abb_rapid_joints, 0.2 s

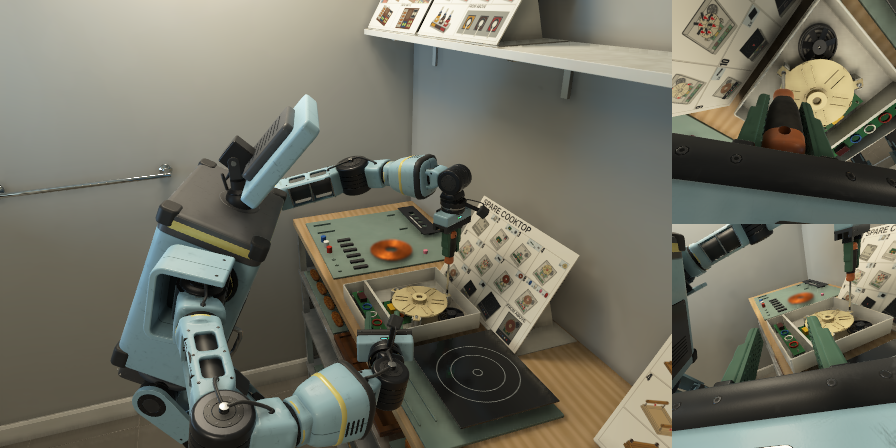R joints 99 74 -85 110 -2 53 -101, 442 -196 205, 1 100 -1, 100 -1 1, 50. L joints 129 14 -96 50 102 -95 -10, 650 147 189, 0 0 -100, -72 -70 0, 33. Torso joints 411. Base. Camera 395 -1115 855, -5 91 -42, 100 3 -4
T_ROB_R: MoveAbsJ [99.3,73.7,-85.1,110.3,-2.5,52.7,-101.1], vmax, fine, tool0;
T_ROB_R: g_MoveTo 50.3;
T_ROB_L: MoveAbsJ [128.9,13.9,-96.3,49.9,101.6,-95.3,-10.0], vmax, fine, tool0;
T_ROB_L: g_MoveTo 32.5;
Set_torso [410.6];
Set_base [0.0,0.0,0.0];

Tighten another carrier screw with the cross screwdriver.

T_ROB_R: MoveAbsJ [99.4,73.6,-85.0,110.3,-2.5,52.7,-101.0], vmax, fine, tool0;
T_ROB_L: MoveAbsJ [128.8,14.2,-96.2,50.6,101.5,-95.3,-39.2], vmax, fine, tool0;
T_ROB_L: g_MoveTo 0.2;
Set_base [0.0,0.1,0.0];
